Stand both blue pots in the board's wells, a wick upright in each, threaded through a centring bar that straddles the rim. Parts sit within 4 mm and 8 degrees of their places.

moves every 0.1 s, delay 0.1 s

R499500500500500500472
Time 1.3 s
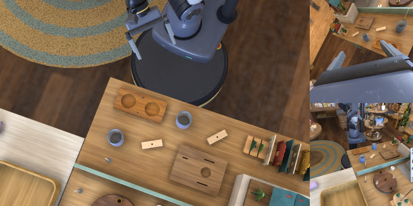C576 R502766359538565434408519466110e552716436

R496503496
R491508490501499499500
R483516481502499500500
R475524472502501502500
R471530467501504505500
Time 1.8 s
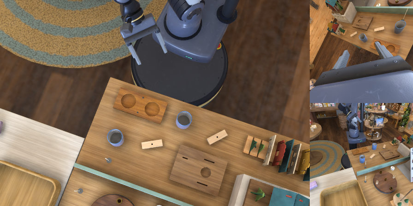C576 R497771353538567436408520465082e545714434

R469533465502507507500
R470535465503510509500
R470536465504512509500
R471537466504512509500
R472538467503512508500
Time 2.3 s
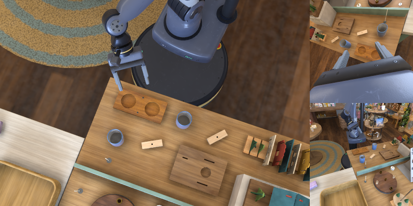C576 R481790334519574436402509481082e528712423

R473538466503513506500
R473538466503514505500
R476534469502513503500
R480529474500512502500
R484523480500509501500
